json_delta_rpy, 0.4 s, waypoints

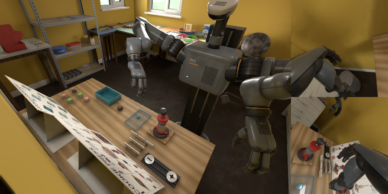R 487 -169 244, 25 3 -97, 43 89 14, 70, tips 17 3 124, 28 90 125, 6 90 125, -13 40 66. L 500 316 223, 9 1 -100, -75 -65 -7, 69, tips 17 -4 124, 27 -89 125, 6 -89 125, -13 -40 67. Base. Camera 893 229 647, -60 -51 -62, -66 75 2

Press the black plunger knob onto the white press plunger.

{"done": true}
